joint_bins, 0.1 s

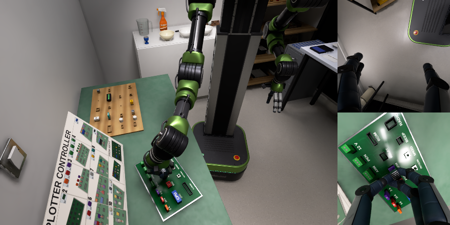R joints 6 45 49 -33 -89 -111, 698 -334 905, -13 9 -99, -19 97 12, 0, tips 0 -9 144, 12 15 147, -12 -6 141. L joints 0 -52 139 0 -105 0, 164 221 833, 37 0 -93, -93 0 -37, 126, tips 0 75 145, 12 -74 147, -12 -74 147. Torso joints 644. Base. Camera 1067 -228 1594, -71 -13 -69, -14 99 -4

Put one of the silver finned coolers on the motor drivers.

128 128 129 128 128 128 0 128 128 128 128 128 128 128 128 128 128 128 128 128 128 128 255 128 128 128 128 128 128 128 128 128 128 128 128 128
